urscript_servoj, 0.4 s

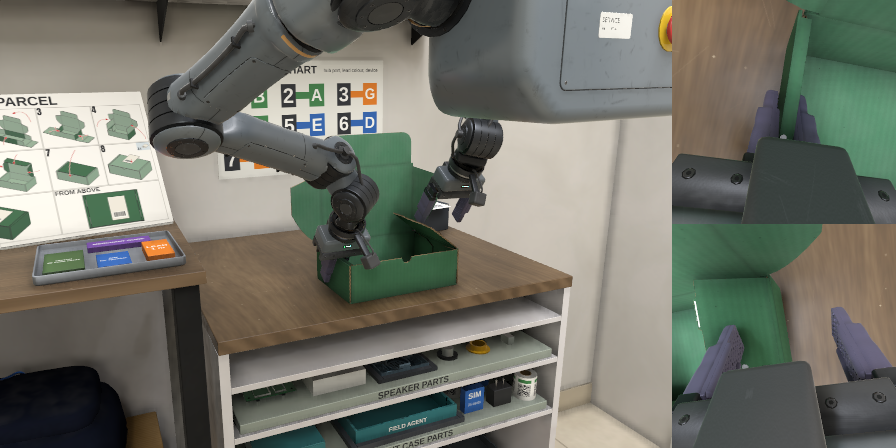R joints 71 48 -98 124 -65 -55 162, 444 -191 127, 54 -2 -84, -10 -99 -5, 85. L joints 61 27 -99 100 -48 -57 138, 475 59 34, 54 -5 -84, -10 -100 0, 13. Torso joints 541. Base. Camera -471 575 414, 84 -47 -25, -49 -87 -1
servoj([1.2366, 0.8407, -1.7130, 2.1645, -1.1358, -0.9527, 2.8339]) # right
rq_move(25) # right
servoj([1.0611, 0.4635, -1.7333, 1.7498, -0.8299, -1.0006, 2.4132]) # left
rq_move(219) # left
set_torso([0.541])
set_base([0.000, 0.000, 0.0000])

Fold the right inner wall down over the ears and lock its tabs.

servoj([1.2237, 0.7536, -1.7407, 2.0992, -1.1852, -0.9888, 2.8938]) # right
rq_move(24) # right
servoj([1.0671, 0.4687, -1.7465, 1.7584, -0.8066, -0.9960, 2.3952]) # left
rq_move(255) # left
set_torso([0.542])
